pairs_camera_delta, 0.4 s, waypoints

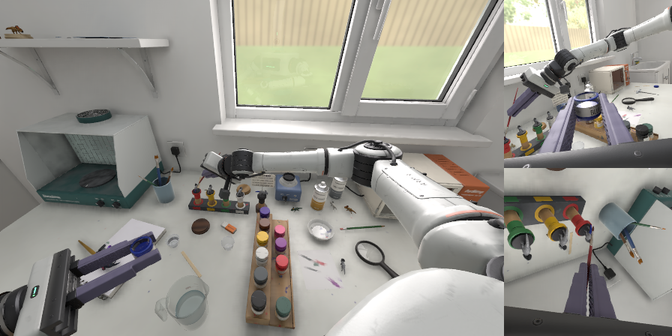R -171 22 702, -57 14 81, -76 -47 -46, 5. L -197 154 362, 82 -32 48, 57 46 -68, 36. Base. Head -35 34. Camera 582, 0 -83 -56

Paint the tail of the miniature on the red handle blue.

R: position x=+2 y=+7 z=-5 grip=-5 | L: position x=+0 y=+0 z=+0 rotation rx=-0.1 ry=+0.0 rz=+0.1 grip=-35 | base forward=+0 left=+0 turn_left=+0.0
